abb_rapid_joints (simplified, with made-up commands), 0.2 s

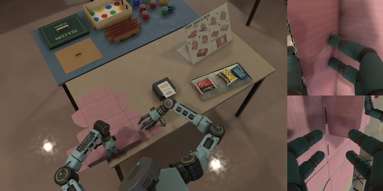R joints 42 63 -50 95 124 -68 -78, 466 -186 826, 0 82 -57, 0 57 82, 35, tips 19 -25 131, 19 26 131, -19 25 131, -19 -25 131. L joints 70 21 -78 85 92 -104 -115, 406 52 790, -39 0 -92, 92 1 -39, 0, tips 19 -2 128, 19 -16 129, -19 -17 129, -19 -3 125. Torso joints 581. Base. Camera -121 79 2224, 47 -22 -85, -46 -89 -2
T_ROB_R: MoveAbsJ [42.1,63.1,-50.0,95.0,123.6,-68.2,-77.6], v10, fine, tool0;
T_ROB_R: g_MoveTo 35.0;
T_ROB_R: Set_thumb [18.6,-24.8,131.2];
T_ROB_R: Set_index [18.6,26.4,131.5];
T_ROB_R: Set_middle [-18.6,25.0,131.5];
T_ROB_R: Set_ring [-18.6,-24.8,131.0];
T_ROB_L: MoveAbsJ [70.3,20.5,-77.7,84.6,91.8,-103.9,-115.1], v10, fine, tool0;
T_ROB_L: g_MoveTo 0.0;
T_ROB_L: Set_thumb [18.7,-2.0,127.8];
T_ROB_L: Set_index [18.6,-16.2,128.9];
T_ROB_L: Set_middle [-18.6,-16.5,128.6];
T_ROB_L: Set_ring [-18.6,-3.2,125.0];
Set_torso [581.5];
Set_base [0.0,0.0,0.0];

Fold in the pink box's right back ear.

T_ROB_R: MoveAbsJ [49.9,58.0,-49.2,82.2,122.2,-77.9,-78.6], v300, fine, tool0;
T_ROB_R: g_MoveTo 34.3;
T_ROB_R: Set_thumb [18.6,-24.9,131.1];
T_ROB_R: Set_index [18.6,26.1,131.4];
T_ROB_R: Set_middle [-18.6,25.1,131.4];
T_ROB_R: Set_ring [-18.6,-24.1,131.0];
T_ROB_L: MoveAbsJ [69.9,20.4,-77.9,84.2,91.7,-103.7,-115.5], v10, fine, tool0;
T_ROB_L: Set_thumb [18.6,-16.6,117.6];
T_ROB_L: Set_index [18.6,10.4,115.3];
T_ROB_L: Set_middle [-18.6,5.8,118.3];
T_ROB_L: Set_ring [-18.6,-21.4,111.4];
Set_base [0.1,-0.1,0.0];
